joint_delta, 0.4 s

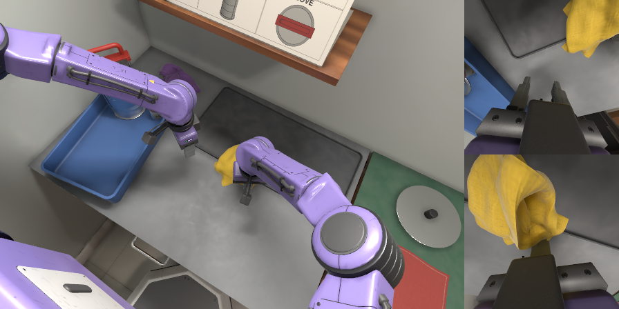R joints 88 -5 44 63 -52 -56 44, 506 15 14, 0 1 -100, 52 -85 -1, 0. L joints 97 45 55 103 -72 -71 46, 477 215 102, 0 0 -100, -49 -87 0, 45. Torso joints 832. Base. Camera 219 -79 798, 40 22 -89, 55 -84 4

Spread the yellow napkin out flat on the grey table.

R530511500538505500512502 B500500500
